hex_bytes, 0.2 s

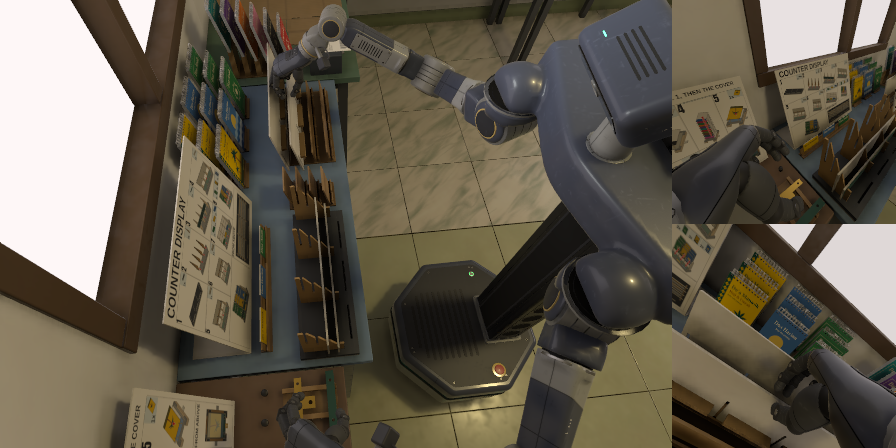R -148 820 890, -10 100 -1, -99 -10 -10, 14, tips 15 33 124, 24 61 125, 7 61 125, -10 40 66, -21 39 59. L -39 748 64, 7 83 56, 97 9 -25, 57, tips 15 -11 124, 24 -82 125, 6 -83 125, -10 -40 66, -22 -39 60. Base. Camera 1750, -1 87 49, 100 1 0

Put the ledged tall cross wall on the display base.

8037CF892800800800DAE80080080080080080080080080080080080080080080080080080080080080068F800800800800800800800800800800800800800800800800800800
